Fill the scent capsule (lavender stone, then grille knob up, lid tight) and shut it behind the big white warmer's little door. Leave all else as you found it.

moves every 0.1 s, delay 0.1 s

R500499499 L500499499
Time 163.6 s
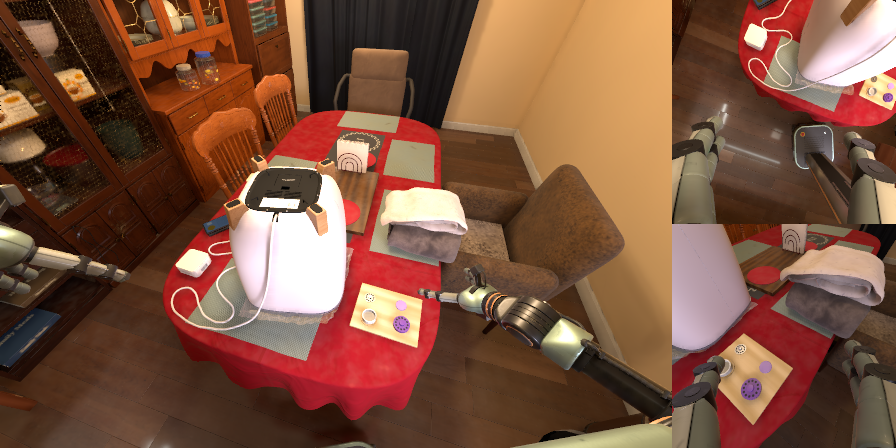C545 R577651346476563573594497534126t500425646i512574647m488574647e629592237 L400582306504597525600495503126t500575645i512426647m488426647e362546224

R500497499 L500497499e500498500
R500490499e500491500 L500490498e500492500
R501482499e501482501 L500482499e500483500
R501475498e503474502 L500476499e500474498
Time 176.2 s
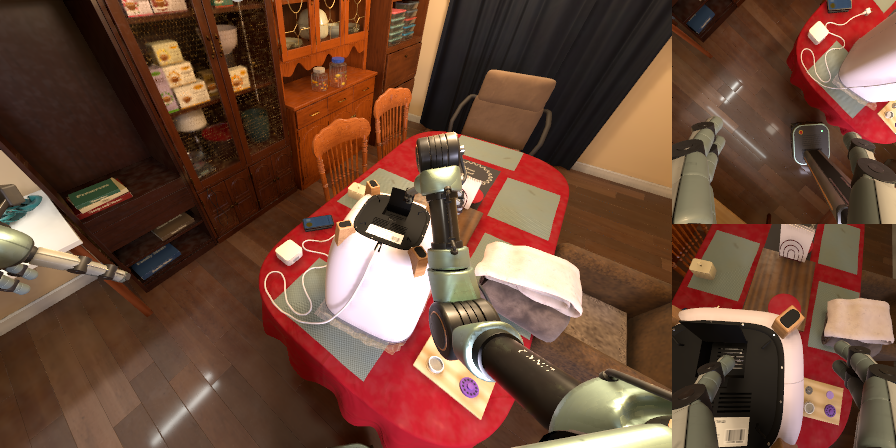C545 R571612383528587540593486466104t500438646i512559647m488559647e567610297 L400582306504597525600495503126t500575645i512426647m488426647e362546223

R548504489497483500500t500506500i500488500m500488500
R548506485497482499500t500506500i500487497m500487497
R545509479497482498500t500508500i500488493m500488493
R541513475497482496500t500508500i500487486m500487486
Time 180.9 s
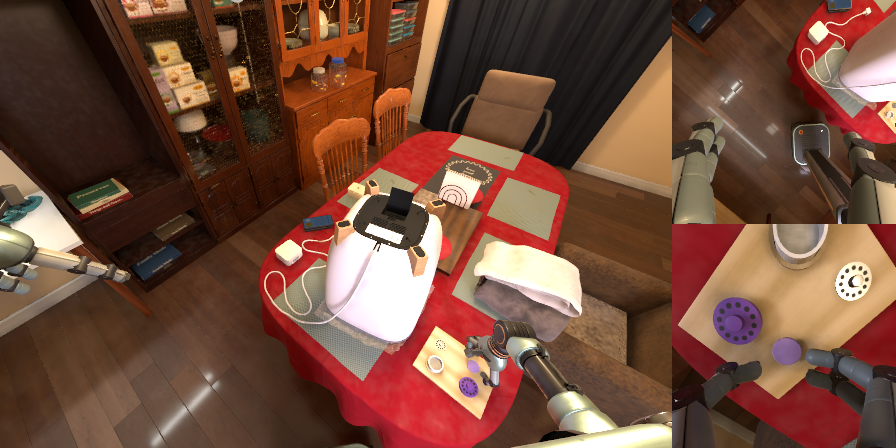C545 R613722315500600500491500600042t500470630i512529631m488529631e600621249 L400582306504597525600495503126t500575645i512426647m488426647e362546224

R500519501
R500514500
R500508499
R500504499
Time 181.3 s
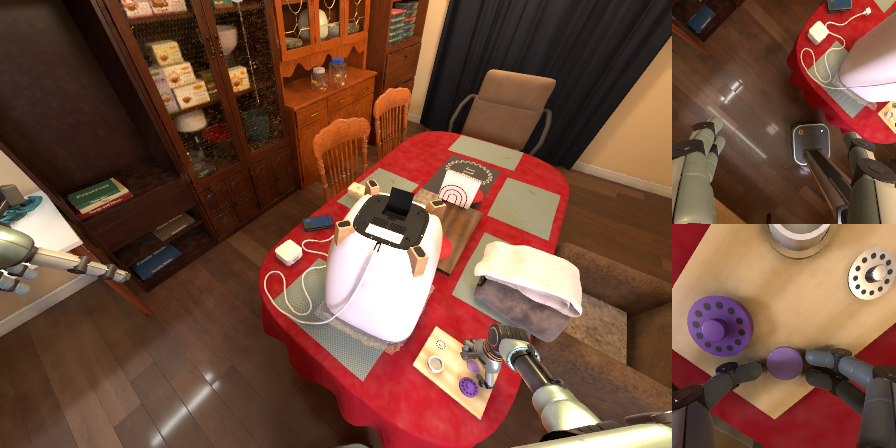C545 R612728316500600500491500600042t500470630i512529630m488529630e596622254 L400582306504597525600495503126t500575645i512426647m488426647e362546223

hold
hold
hold
Rt500505500i500496500m500496500
Rt500506500i500495500m500495500
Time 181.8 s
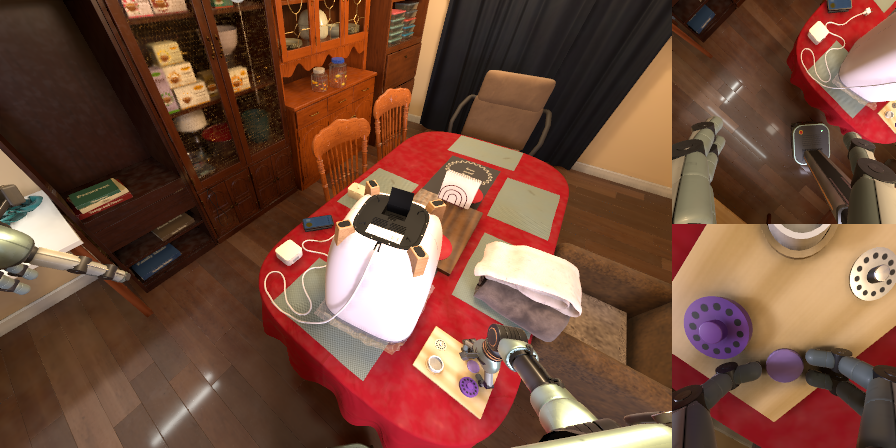C545 R613728316500600500491500600042t500470630i512529630m488529630e596622254 L400582306504597525600495503126t500575645i512426647m488426647e362546224

hold
Rt500503500i500495500m500495500
Rt500502500i500496500m500495500
Rt500499500i500496500
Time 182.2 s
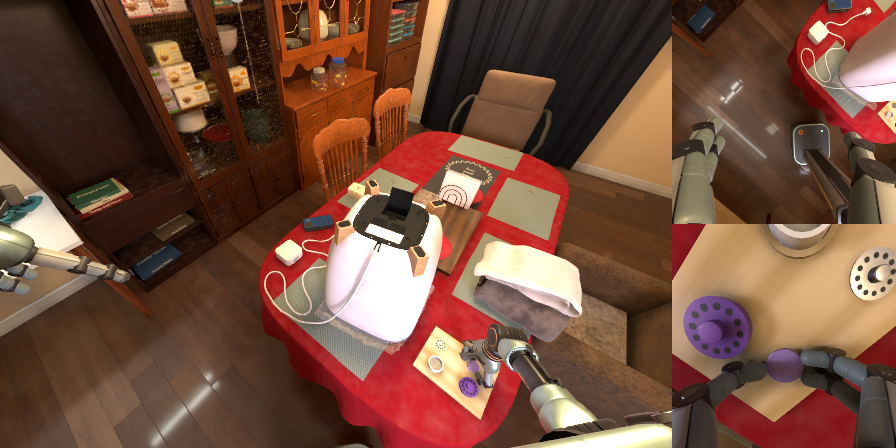C545 R613728316500600500491500600030t500474629i512522630m488522630e596622254 L400582306504597525600495503126t500575645i512426647m488426647e362546224

Ri500500501m500499500
Rt500501499i500499499
Rt500502499
Rt500504499i500498499m500498499
hold
Ri500497500m500497500
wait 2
R500499498
R500497498
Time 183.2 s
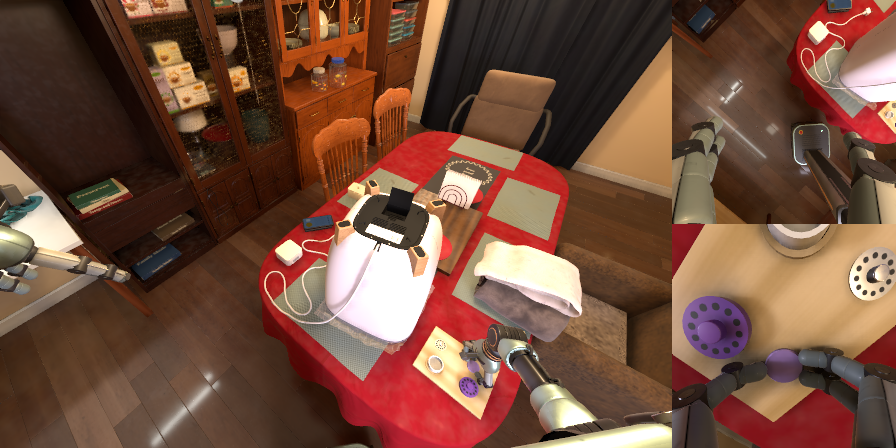C545 R612728316500600500491500600030t500475629i512522630m488522631e596622254 L400582306504597525600495503126t500575645i512426647m488426647e362546224

R497492499
R494487500500499500500
R488483501500497500500
R482483501500494500500
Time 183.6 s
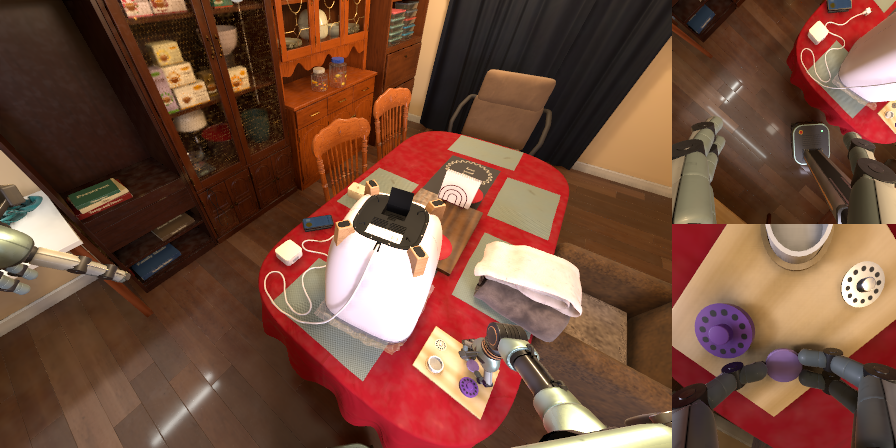C545 R610724316500600500489500599029t500475629i512521631m488522631e597622250 L400582306504597525600495503126t500575645i512426647m488426647e362546223

R474487503500490500500
R471492503500486500500
R468496504500484501500
R467499504499482501500
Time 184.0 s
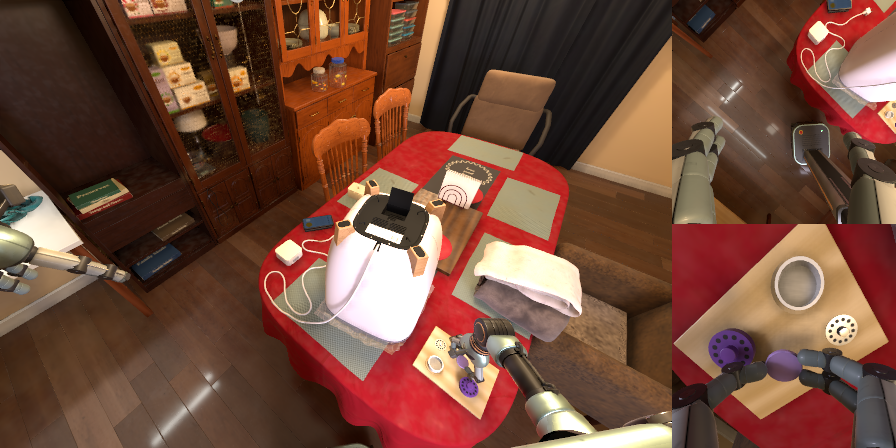C545 R600720318500600500474500596029t500475629i512521630m488522631e595623248 L400582306504597525600495503126t500575645i512426647m488426647e362546224

R470500504500483500500m500496498
R476499503500486500500
R483499501500491500500
R489499501500494500500
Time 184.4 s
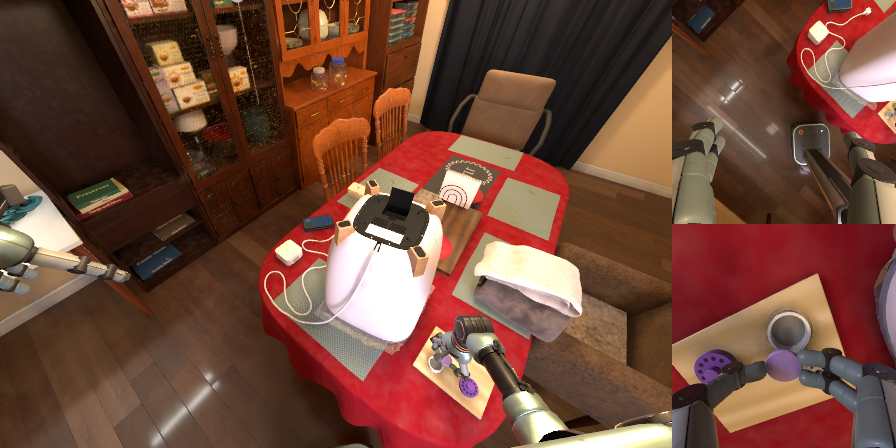C545 R587720319500600500452500588029t500475629i512521630m488522631e587627248 L400582306504597525600495503126t500575645i512426647m488426647e362546223

hold
hold
R501500499
hold
hold
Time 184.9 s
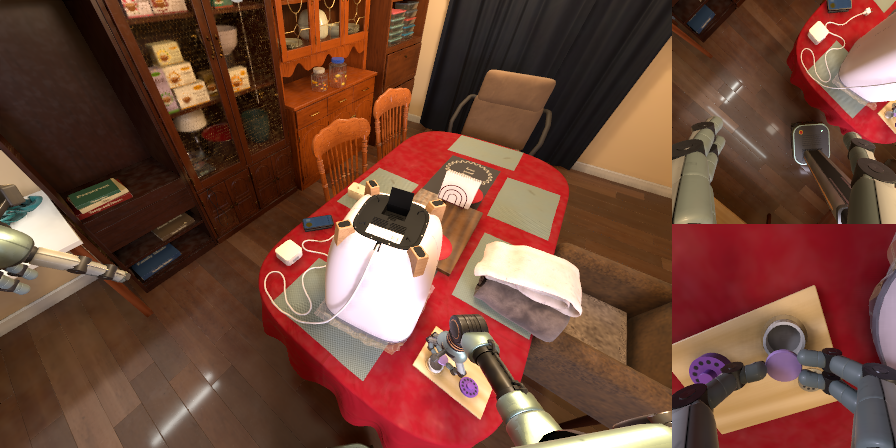C545 R586720319500600500450500586029t500475629i512521630m488522631e586627248 L400582306504597525600495503126t500575645i512426647m488426647e362546224

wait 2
R499500498
R497500498
R495501496
R493502495
R492504495
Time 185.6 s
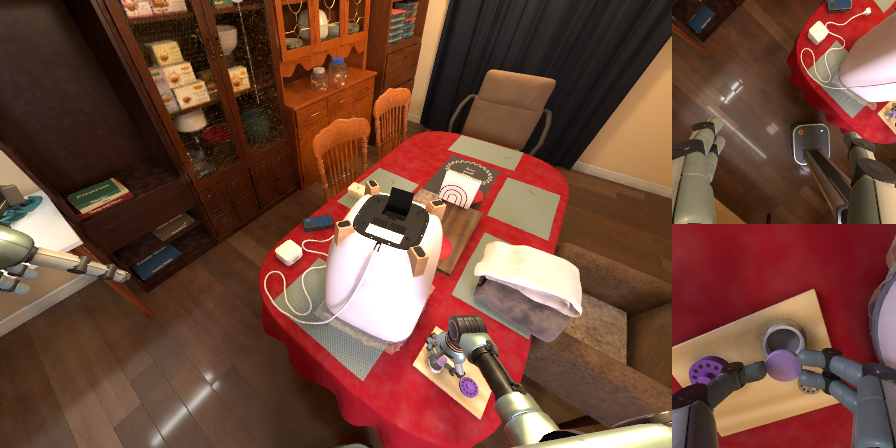C545 R584721318500600500450500586029t500475629i512521630m488522631e584628247 L400582306504597525600495503126t500575645i512426647m488426647e362546223

R492505496
R495505497
R498504499
hold
